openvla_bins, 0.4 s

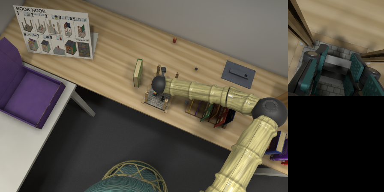R 119 -81 1340, 17 -11 98, 91 39 -12, 35. Base. Camera 1332, 0 -29 -96

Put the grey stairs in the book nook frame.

129 129 131 126 128 127 58 128 128 128
